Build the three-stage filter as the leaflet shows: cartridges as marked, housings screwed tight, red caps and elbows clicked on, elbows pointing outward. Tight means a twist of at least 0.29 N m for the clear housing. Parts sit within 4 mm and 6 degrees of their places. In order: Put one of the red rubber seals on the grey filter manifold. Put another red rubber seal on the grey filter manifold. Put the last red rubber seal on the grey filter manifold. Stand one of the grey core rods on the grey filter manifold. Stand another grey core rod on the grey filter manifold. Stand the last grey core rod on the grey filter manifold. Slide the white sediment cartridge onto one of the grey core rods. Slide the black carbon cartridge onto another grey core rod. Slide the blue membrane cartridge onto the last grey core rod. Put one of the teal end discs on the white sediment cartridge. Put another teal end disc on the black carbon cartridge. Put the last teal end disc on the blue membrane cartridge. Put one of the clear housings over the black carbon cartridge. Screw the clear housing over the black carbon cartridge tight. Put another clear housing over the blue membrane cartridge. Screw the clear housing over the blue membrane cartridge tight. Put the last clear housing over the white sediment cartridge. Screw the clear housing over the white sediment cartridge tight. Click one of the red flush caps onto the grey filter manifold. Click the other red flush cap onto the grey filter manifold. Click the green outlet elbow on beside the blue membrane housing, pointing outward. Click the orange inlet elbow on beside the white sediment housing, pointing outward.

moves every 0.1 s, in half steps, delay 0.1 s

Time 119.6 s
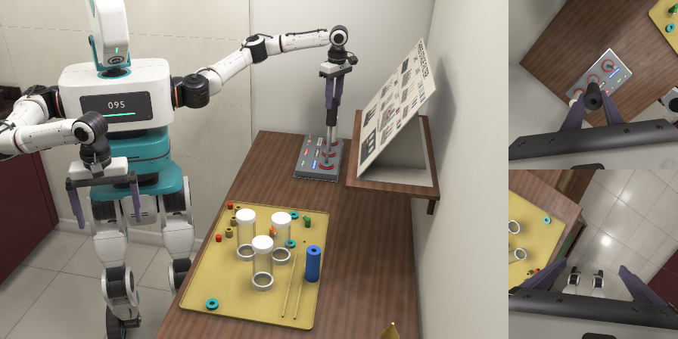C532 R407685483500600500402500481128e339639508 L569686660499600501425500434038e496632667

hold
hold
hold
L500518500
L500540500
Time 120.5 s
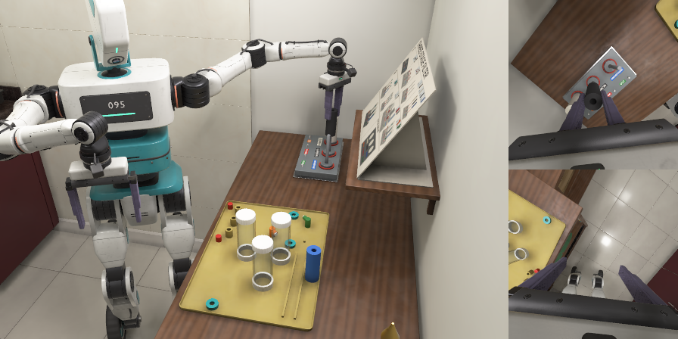C532 R407685483500600500402500481128e339639508 L569699660499600501425500434038e495638669

L500558500
L500544500
L500528500
L500518500501500498514
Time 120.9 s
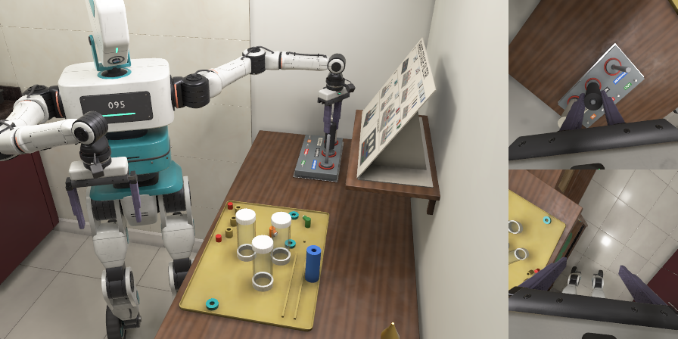C532 R407685483500600500402500481128e339639508 L569712660499600501425500434038e495644669

L498508499500500500510
hold
hold
hold
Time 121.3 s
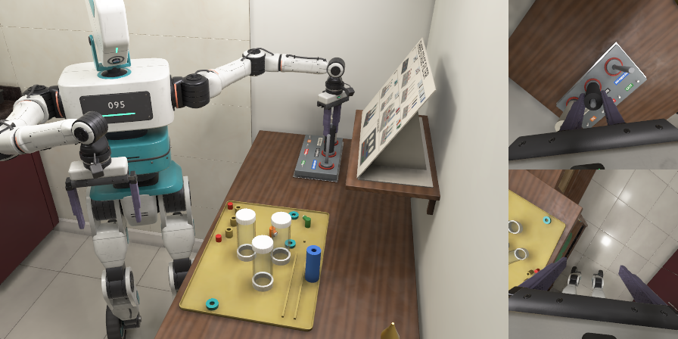C532 R407685483500600500402500481128e339639508 L569715660499600501425500434038e495645670

hold
hold
hold
L500480500
L501458498
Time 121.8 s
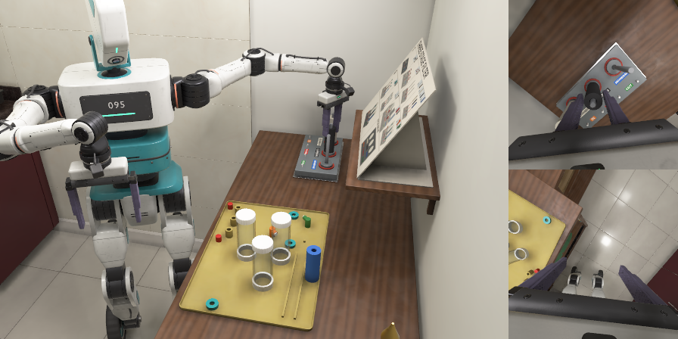C532 R407685483500600500402500481128e339639508 L569714660499600501425500434048e495645670

L498434490500498500500
L495418473500496500500
L490422447500494500500
L486436425500490500500
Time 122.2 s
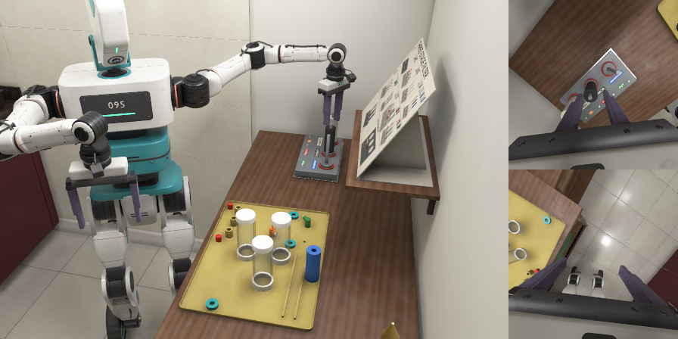C532 R407685483500600500402500481128e339639508 L568698656500600501426500432048e495639669

L485456409500488500500
L483472399500488500509
L480486396499488502500
L480494396497486501500
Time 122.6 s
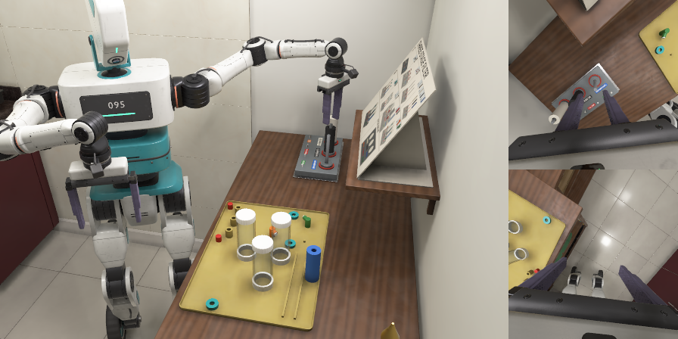C532 R407685483500600500402500481128e339639508 L564689635500600501433501426050e496635667

L483500395497486501500
L483504395499488502500
L481506394500488500500
L480506396498488499500
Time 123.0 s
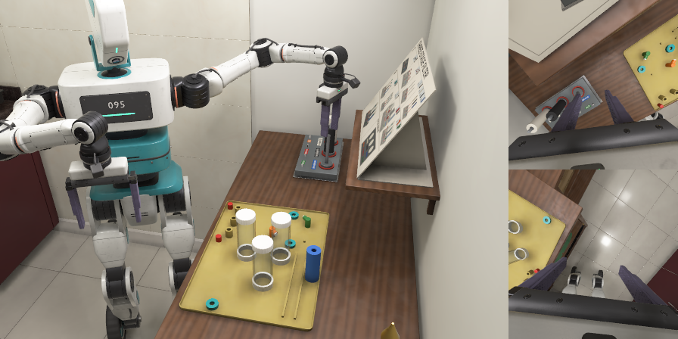C532 R407685483500600500402500481128e339639508 L560690612500600501440501420057e503634661

L482506397497486501500
L482506397497486501500
L481506394500488500500
L482506397500488500500
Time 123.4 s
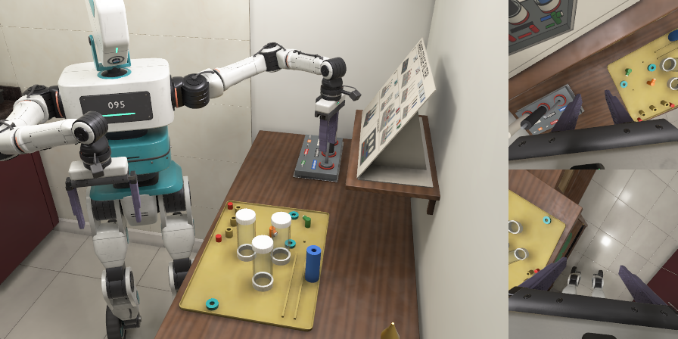C532 R407685483500600500402500481128e339639508 L555691586500600501450501413057e514635647

L482506397498486499500
L483504395498486499500
L480504396497488501500
L483506395498488499500
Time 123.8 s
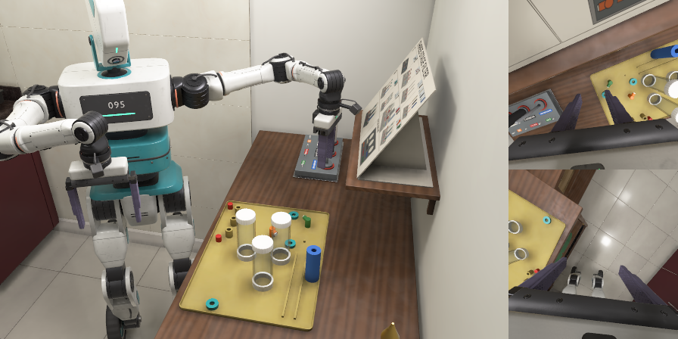C532 R407685483500600500402500481128e339639508 L551692563500600500459500409057e522641630

L482506397500488500500
L482506397500488500500
L483506395498488499500
L483506395498486499500
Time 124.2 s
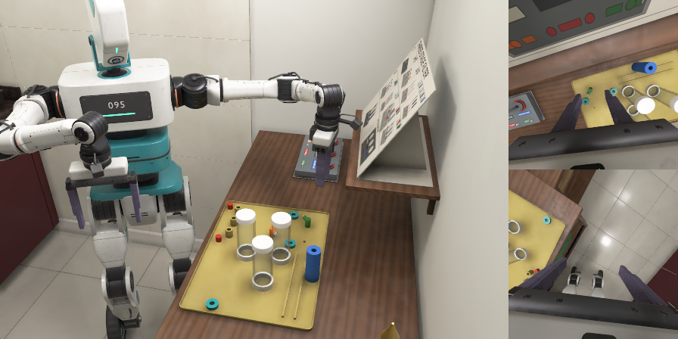C532 R407685483500600500402500481128e339639508 L547693542499600501467500406057e525648613

L482508397499486497500
L482512397499488497500e483512399
L482518397498488499500e477504403
L483524399498488499500
